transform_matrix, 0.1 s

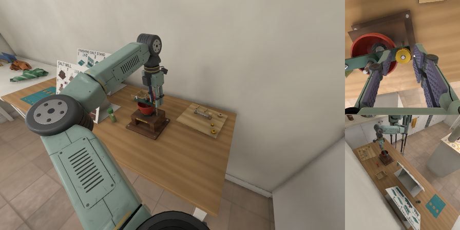R 770 87 180, 1 -1 -100, -64 -77 0, 39. Base. Camera 241 1 534, 76 0 -64, 1 -100 0
matrix: 0.769 -0.639 0.011 0.770 -0.639 -0.769 -0.006 0.087 0.013 -0.002 -1.000 0.180; gripper: 0.039
base: 0.000 0.000 0.000

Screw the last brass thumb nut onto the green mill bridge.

matrix: 0.766 -0.643 0.011 0.770 -0.643 -0.766 -0.007 0.087 0.013 -0.002 -1.000 0.183
